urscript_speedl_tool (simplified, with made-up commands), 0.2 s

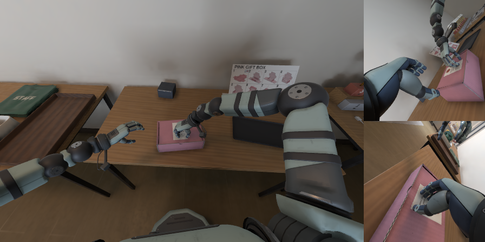R 6 559 373, 4 100 0, -99 4 12, 31, tips 12 18 105, 18 60 105, 3 62 106, -10 61 102. L -196 470 320, 50 74 44, -56 67 -48, 60, tips 13 -3 104, 18 -76 105, 3 -75 105, -11 -76 102. Base. Camera 1456, 0 76 65, 100 0 0

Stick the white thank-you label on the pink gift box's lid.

right: speedl(in_tool([-0.002, -0.087, -0.127, -0.06, -0.01, 0.10]), a=5)
right: rq_move(136)
right: set_thumb([0.000, -0.021, 0.000])
right: set_index([0.000, 0.024, 0.005])
right: set_middle([0.005, 0.017, -0.003])
right: set_ring([0.001, 0.020, 0.001])
left: speedl(in_tool([-0.002, 0.001, 0.000, 0.00, 0.00, 0.00]), a=5)
left: rq_move(65)
left: set_thumb([0.000, 0.000, 0.000])
left: set_index([0.000, 0.000, 0.000])
left: set_middle([0.000, 0.000, 0.000])
left: set_ring([0.000, 0.000, 0.000])
set_base([0.000, 0.000, 0.00])
